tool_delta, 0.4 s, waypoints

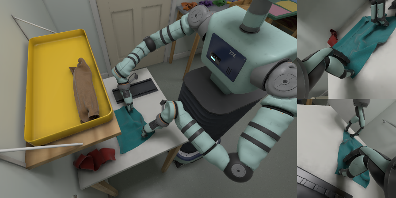R -83 694 459, 0 100 1, 27 1 -96, 22, tips 12 22 104, 18 57 105, 3 56 106. L 22 694 308, -3 100 7, 90 0 45, 22, tips 13 -22 105, 18 -57 105, 4 -57 105. Base. Camera 709, 2 80 59, 100 -3 0

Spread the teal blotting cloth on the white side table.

R500500503500500500500t500500500i500500500m501501499 L500500504500500500501t500500500i500500500m500500500
